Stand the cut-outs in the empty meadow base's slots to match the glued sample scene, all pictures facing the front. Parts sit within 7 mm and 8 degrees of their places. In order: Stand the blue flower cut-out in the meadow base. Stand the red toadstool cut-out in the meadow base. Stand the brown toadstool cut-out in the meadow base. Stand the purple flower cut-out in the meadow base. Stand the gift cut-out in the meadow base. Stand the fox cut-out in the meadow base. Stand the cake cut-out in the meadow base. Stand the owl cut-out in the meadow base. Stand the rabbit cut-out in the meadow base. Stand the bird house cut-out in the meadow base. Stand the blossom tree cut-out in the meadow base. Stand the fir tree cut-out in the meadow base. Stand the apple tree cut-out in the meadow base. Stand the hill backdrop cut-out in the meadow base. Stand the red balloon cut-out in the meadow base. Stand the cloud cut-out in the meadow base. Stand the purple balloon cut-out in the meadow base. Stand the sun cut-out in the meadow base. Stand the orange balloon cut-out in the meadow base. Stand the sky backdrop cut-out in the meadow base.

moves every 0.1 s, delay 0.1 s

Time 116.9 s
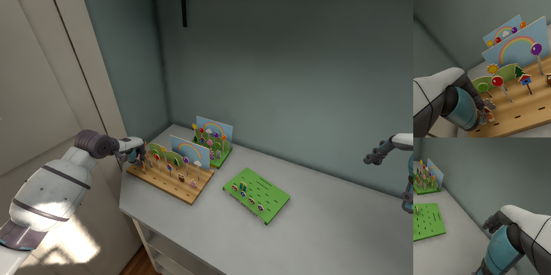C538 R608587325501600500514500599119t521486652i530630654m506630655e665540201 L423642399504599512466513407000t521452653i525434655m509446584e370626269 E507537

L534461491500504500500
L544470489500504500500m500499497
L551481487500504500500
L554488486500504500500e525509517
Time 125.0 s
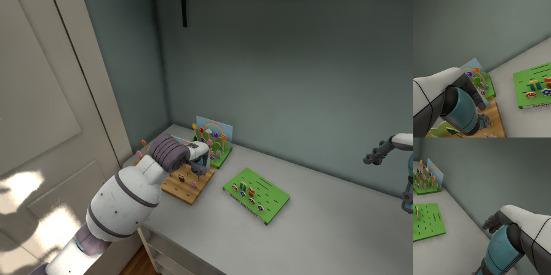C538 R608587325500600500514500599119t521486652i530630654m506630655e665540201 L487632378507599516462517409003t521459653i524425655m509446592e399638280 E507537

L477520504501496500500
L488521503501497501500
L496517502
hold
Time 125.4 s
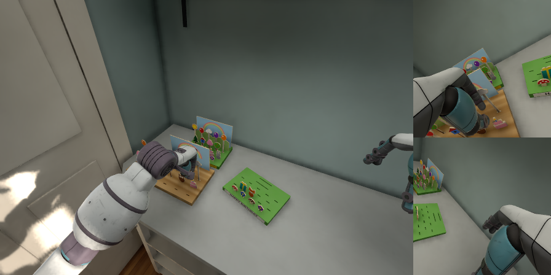C538 R608587325500600500514500599119t521486652i530630654m506630655e665540201 L479639380506598517467518407003t521459653i524425655m509446592e393638273 E507537

hold
hold
L500500499
hold
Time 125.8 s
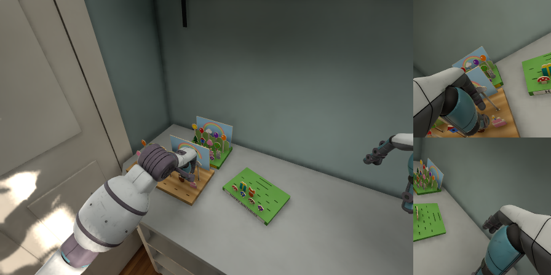C538 R608587325501600500514500599119t521486652i530630654m506630655e665540201 L478641380505598517467518407003t521459653i524425655m509446592e392639272 E507537

L500501500
L503506499501500499500
L505513498503500498500
L505521497503499499500
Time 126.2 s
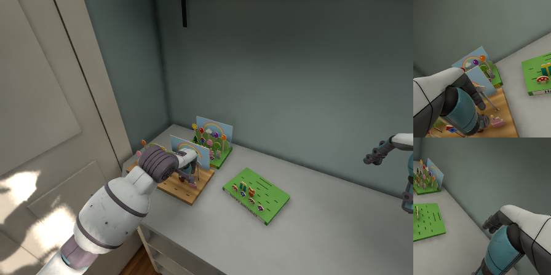C538 R608587325501600500514500599119t521486652i530630654m506630655e665540200 L479643379506598518467519407003t521459653i524425655m509446592e392639271 E507537

L503525498503499499500
L502523499e498505487
L501518499
L500510500
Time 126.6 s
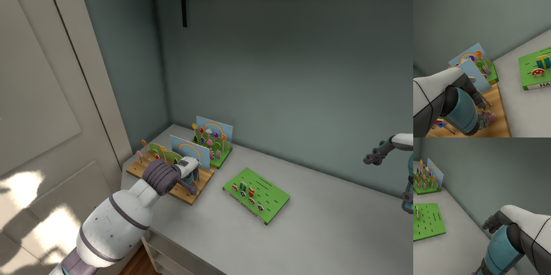C538 R608587325500600500514500599119t521486652i530630654m506630655e665540201 L480652379507597521468523408003t521459653i524425655m509446592e393642265 E507537

hold
hold
hold
Lt500497500i500504500
Lt501496500i501506500
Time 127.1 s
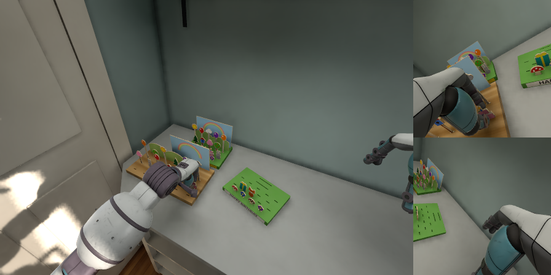C538 R608587325501600500514500599119t521486652i530630654m506630655e665540201 L480654379507597521468523408003t521459653i524425655m509446592e393643264 E507537

Lt500496500i501506500
Lt500496500i501507500
Lt500496500
Lt500496500
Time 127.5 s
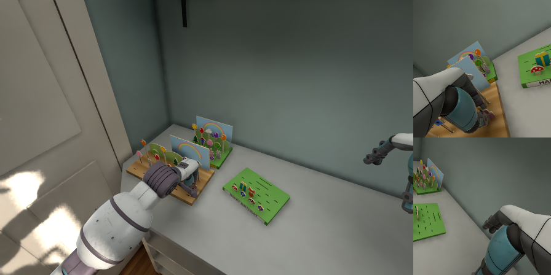C538 R608587325501600500514500599119t521486652i530630654m506630655e665540201 L480654379507597521468523408000t521454653i525432656m509446592e393643264 E507537

Lt500499500i500504499
Lt500495498i501508497m500500499
Lt501491496i502513495m500501496
Lt501488496i502514495
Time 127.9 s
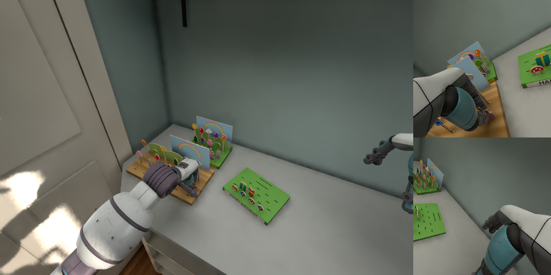C538 R608587325501600500514500599119t521486652i530630654m506630655e665540201 L480654379507597522468523408000t521453653i525434656m509446592e393643264 E507537

L500496500m500500496
L500488500m500500496
L500477500m500500496
L500469500500502500500i502512496m500500496
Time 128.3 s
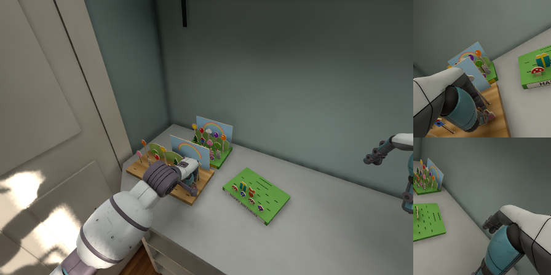C538 R608587325501600500514500599119t521486652i530630654m506630655e665540200 L480653379507597521468523408000t521453653i525435655m509447588e393642265 E507537

L505463499499503500500
L516459496498504501500m500500496
L531466492498506501500
L545480488498507501500
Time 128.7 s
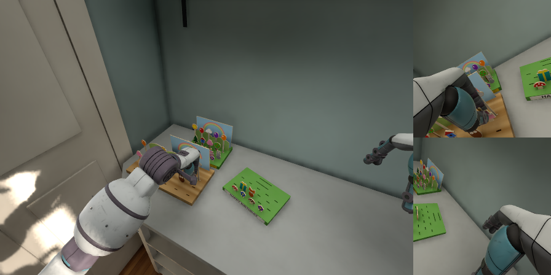C538 R608587325501600500514500599119t521486652i530630654m506630655e665540201 L483637378508598520465522409000t521453653i525435655m509446583e394639273 E507537

L553494486498506501500t502488496m500499498
L556501485498506501500
L556503485498506501500
L555503485498507501500m500498499e535502514
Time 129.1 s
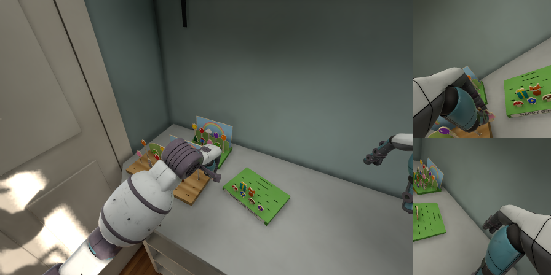C538 R608587325501600500514500599119t521486652i530630654m506630655e665539201 L503632372508598517456519412000t521453653i525435655m509446580e407640281 E507537

L555502485498507500500e536501514
L555503485498506500500e537501511
L555506485498506501500
L552510486499506501500e529495512
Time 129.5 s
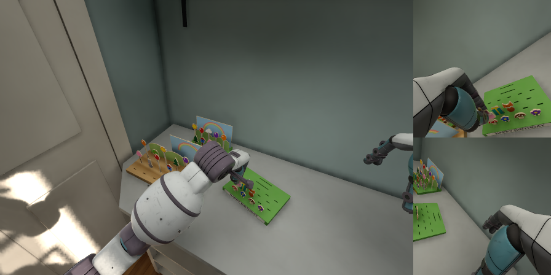C538 R608587325501600500514500599119t521486652i530630654m506630655e665539200 L527634366508599513448516416000t521453653i525435655m509444579e423641286 E507537

L544518488499506501500e513492514
L530524492499505500500e505496507
L516526496499504500500e502502498
L506524498499502499500e499505492
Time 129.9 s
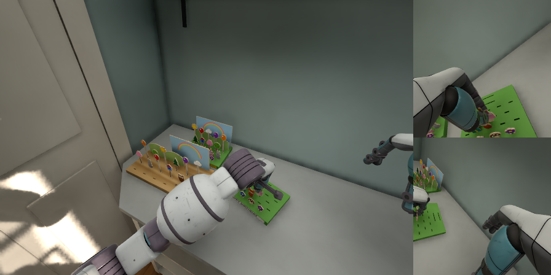C538 R608587325501600500514500599119t521486652i530630654m506630655e665539201 L545641361506599511441513420000t521453653i525435655m509444579e431639291 E507537

L501515499e497504493
L500508499
L500502500
hold
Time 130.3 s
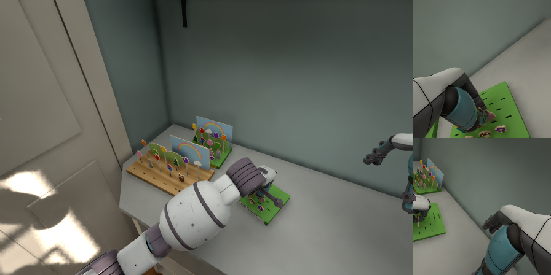C538 R608587325501600500514500599119t521486652i530630654m506630655e665540201 L547648360507599510440512421000t521453653i525435655m509444579e431640289 E507537

hold
hold
L499502500501498500500
L499504500501497499500
L500506500501497499500
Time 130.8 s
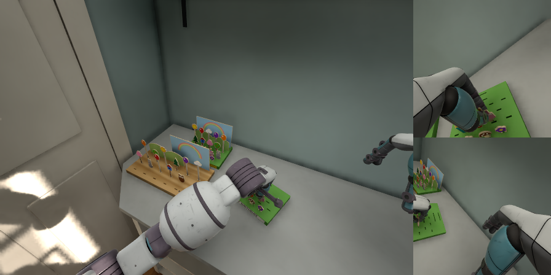C538 R608587325501600500514500599119t521486652i530630654m506630655e665540201 L547648360507599510440513421000t521453653i525435655m509444579e431641288 E507537

L500506500
L500505500
hold
hold
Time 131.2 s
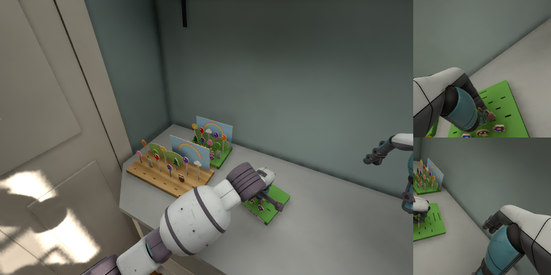C538 R608587325501600500514500599119t521486652i530630654m506630655e665540201 L547650360508599512443514419000t521453653i525435655m509444579e431642286 E507537

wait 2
L500502500
L500503501
L501503501
L501503501
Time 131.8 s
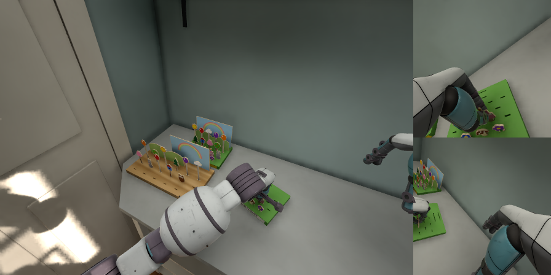C538 R608587325501600500514500599119t521486652i530630654m506630655e665540201 L547651360508599512443514419000t521453653i525435655m509444579e431642286 E507537

L500505500
L500506500
L500506500501499500500
L500505500
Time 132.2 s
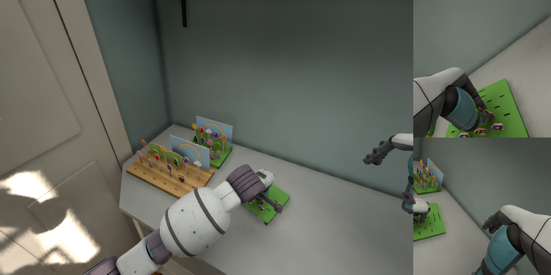C538 R608587325501600500514500599119t521486652i530630654m506630655e665540201 L547653361508599512443514419000t521453653i525435655m509444579e431642285 E507537

L500504500500500500500
L500502500
hold
hold
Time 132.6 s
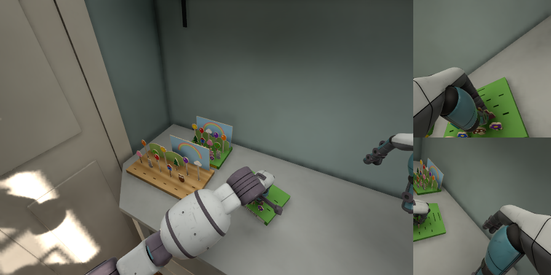C538 R608587325501600500514500599119t521486652i530630654m506630655e665540201 L547654361508599512443515419000t521453653i525435655m509444579e431643285 E507537

Lt501493498i501506498
Lt500499500i500501500
Lt500501500i500499500
hold
Lt500501500i500499500
Lt500501500
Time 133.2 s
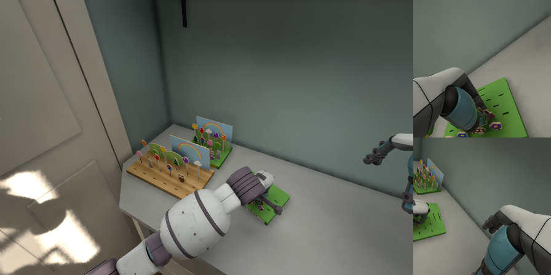C538 R608587325501600500514500599119t521486652i530630654m506630655e665540201 L547654361508599512443515419000t521454653i525433655m509444579e431643285 E507537

Lt500505500i499496500
Lt501508500i499491499m500501506
Lt501505500i499493499m500502509
Lt500502500m500502509
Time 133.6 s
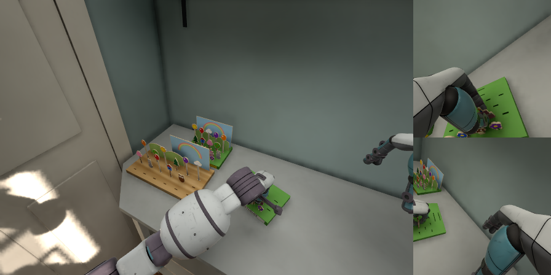C538 R608587325501600500514500599119t521486652i530630654m506630655e665540201 L547654361508599512443515419001t521458653i524430655m509444580e431643285 E507537

Lt500498500m500499505
Lm500500503
Lm500500503
Lm500501504
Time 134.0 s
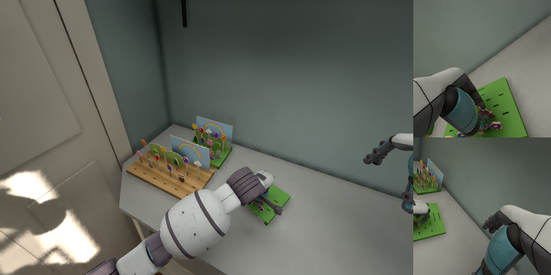C538 R608587325501600500514500599119t521486652i530630654m506630655e665540201 L547654361508599512443515419004t521459653i524425655m509445589e431643285 E507537

Lm500500503
hold
L500497500
L500492500
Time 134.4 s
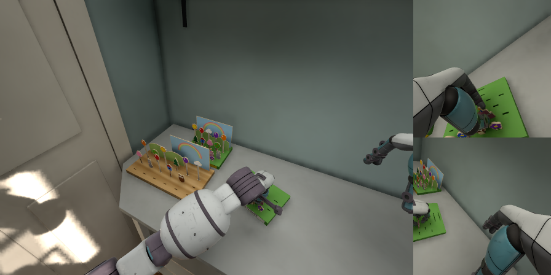C538 R608587325501600500514500599119t521486652i530630654m506630655e665540201 L547654361508599512443515419003t521459653i524425655m509446593e431643285 E507537

L499484501
L497476501
L489471504499499501500
L477471508497497502500e491489515
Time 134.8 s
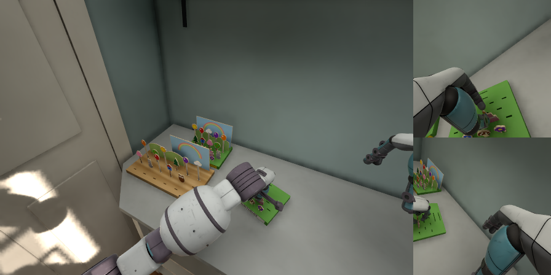C538 R608587325501600500514500599119t521486652i530630654m506630655e665540201 L546648361508599512443515419003t521459653i524425655m509446593e431642287 E507537

L465475512495496503500
L457479516492496505500
L453484517489496507500
L452485518489496507500
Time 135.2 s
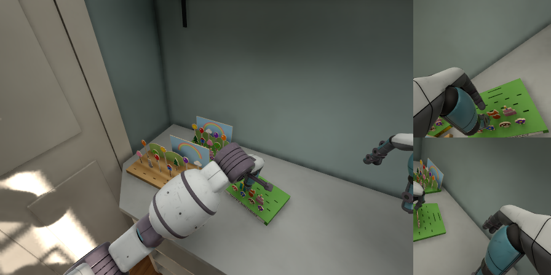C538 R608587325500600500514500599119t521486652i530630654m506630655e665540201 L533638365503600506447507416003t521459653i524425655m509446593e427637293 E507537

L452485518490496506500
L451485518492496505500
L451485517495495503500
L450485516499495501500
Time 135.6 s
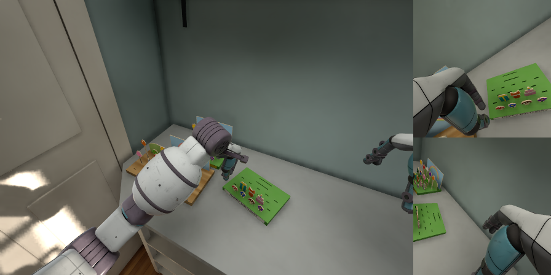C538 R608587325500600500514500599119t521486652i530630654m506630655e665540200 L513631372495600492452491413003t521459653i524425655m509446593e419631299 E507537

L450485514504496498500
L450486513508496496500e457497485
L449490513511496495500
L448496514512496495500
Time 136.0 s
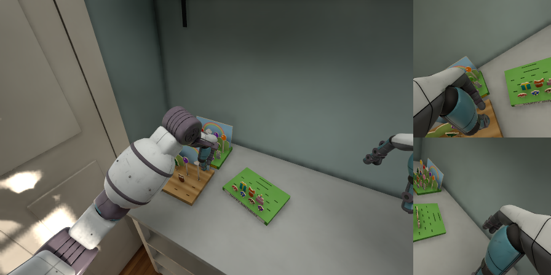C538 R608587325500600500514500599119t521486652i530630654m506630655e665540200 L492625378498600497458496410003t521459653i524425655m509446593e405628296 E507537

L450506513512496495500
L455518512510496496500
L465529509507496498500
L478534506504496499500
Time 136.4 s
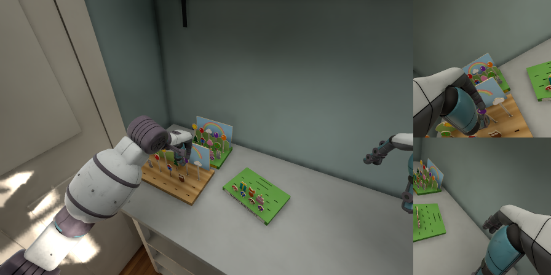C538 R608587325500600500514500599119t521486652i530630654m506630655e665540201 L472626385505599513463514408003t521459653i524425655m509446593e388630283 E507537

L489533503502497500500
L496527502501498500500
L499518501
L500509500
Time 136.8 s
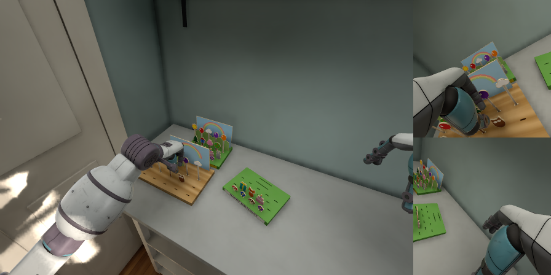C538 R608587325500600500514500599119t521486652i530630654m506630655e665540200 L465639387505598517467517407003t521459653i524425655m509446593e384633273 E507537

hold
hold
L502504499503500499500
L504510498505501498500
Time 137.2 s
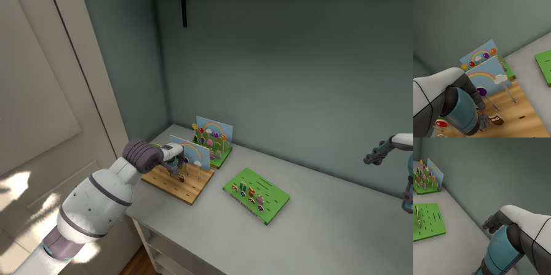C538 R608587325501600500514500599119t521486652i530630654m506630655e665540201 L465641387505598517467518407003t521459653i524425655m509446593e384634272 E507537

L504517497507501498500
L503520498507501498500
L502521498505500498500
L501517500
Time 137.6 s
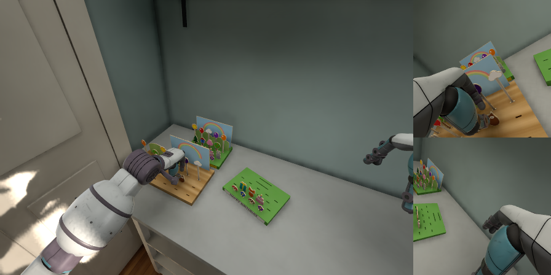C538 R608587325500600500514500599119t521486652i530630654m506630655e665540201 L467647386508596525467526409003t521459653i524425655m509446593e384637265 E507537

L501510500
hold
hold
hold
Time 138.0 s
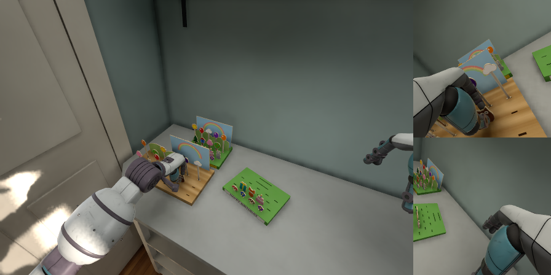C538 R608587325501600500514500599119t521486652i530630654m506630655e665540201 L467652386509596527467528410003t521459653i524425655m509446593e384639262 E507537

Lt500497500i500502500
Lt500495500i500503500
Li500503500
Lt500496500i501504500
Lt500496500
Lt500496500i501504500
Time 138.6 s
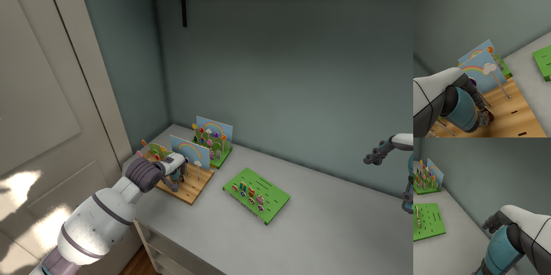C538 R608587325501600500514500599119t521486652i530630654m506630655e665540201 L467652386509596527467528410000t522454653i524428655m509446593e384639262 E507537

Lt500496500i500504500
Lt500499499i500501499
Lt500494498i500505498m500500498
Lt501490496i502509496m500501496
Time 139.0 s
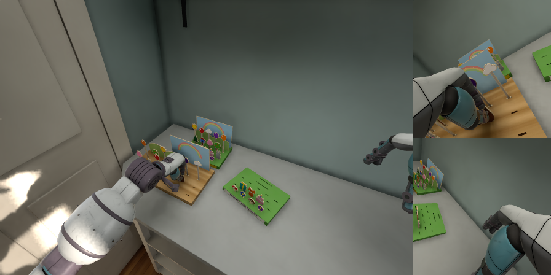C538 R608587325501600500514500599119t521486652i530630654m506630655e665540201 L467652386509596527467528410000t522452654i525431655m509446593e384639262 E507537

Lt501489496i502511496
Lm500500496
Lm500500496
Lm500500496
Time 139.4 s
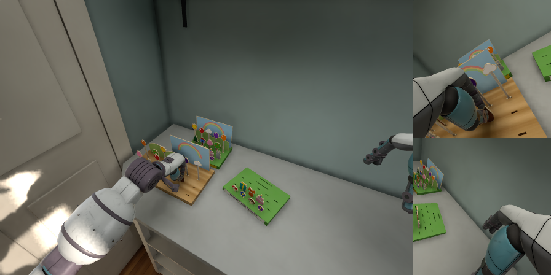C538 R608587325501600500514500599119t521486652i530630654m506630655e665540201 L467652386509596527467528410000t522450652i525432654m509446589e384639262 E507537

L500496500m500500496
L500488500
L500478500m500500496
L501469500500501500500
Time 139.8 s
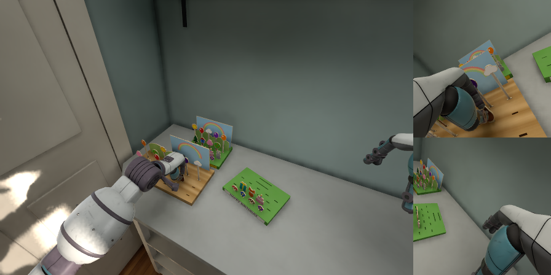C538 R608587325501600500514500599119t521486652i530630654m506630655e665540201 L467650386509596527467528410000t521450652i525432654m509446584e384639263 E507537

L503461500500502501500m500500497
L505453500501503503500m500499498
L511448500503504504500
L518448499505504504500
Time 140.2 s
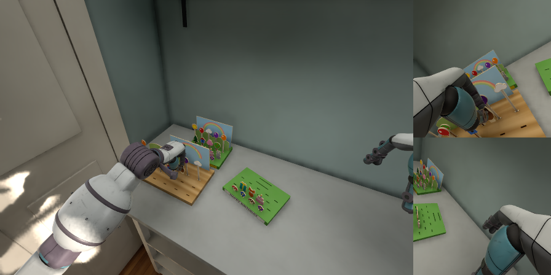C538 R608587325501600500514500599119t521486652i530630654m506630655e665540201 L468634386508596527465529411000t521450652i525432654m509446580e383635270 E507537

L529456497505504504500m500499499
L540467497504504504500
L550481497502505503500
L554497498500505502500
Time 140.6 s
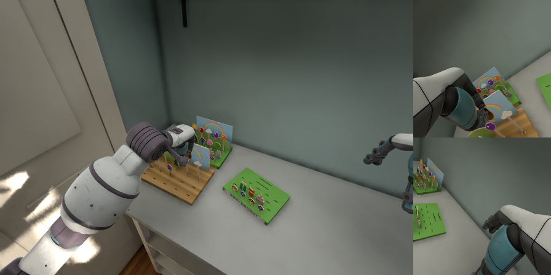C538 R608587325501600500514500599119t521486652i530630654m506630655e665539201 L480615385504594534458532415000t521450652i525432654m509444579e390631283 E507537

L554510498496505501500
L553517499493506500500
L551521499491506499500e534501516
L549526500490506499500
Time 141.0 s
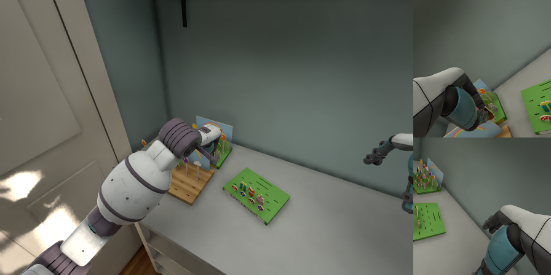C538 R608587325501600500514500599119t521486652i530630654m506630655e665539201 L502618384505596529451527417000t521450652i525432654m509444579e406633292 E507537

L543531500490506499500
L537537499491506500500
L527539500494506500500
L517537500496504500500
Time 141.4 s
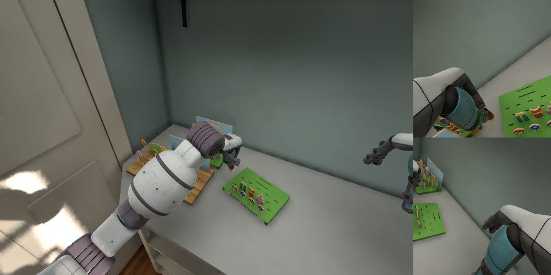C538 R608587325501600500514500599119t521486652i530630654m506630655e665539201 L520631383506599514444515419000t521450652i525432654m509444579e419633296 E507537

L507531500498503500500
L502523499
L500514499
L500506500
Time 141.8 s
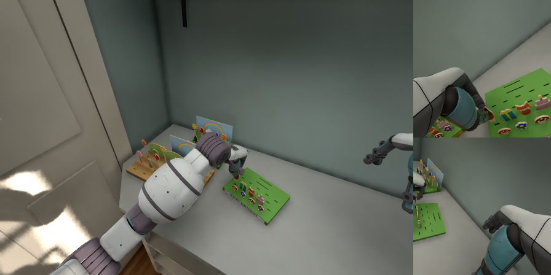C538 R608587325501600500514500599119t521486652i530630654m506630655e665540200 L525644383506599510440512421000t521450652i525432654m509444579e422636293 E507537

hold
L500500500
hold
L499501500501499499500
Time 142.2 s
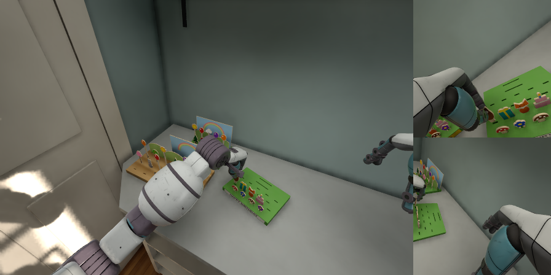C538 R608587325501600500514500599119t521486652i530630654m506630655e665540201 L525646383507599510440512421000t521450652i525432654m509444579e421636292 E507537

L499503499503499498500
L498506498504498498500
L498508498504498498500
L499507499
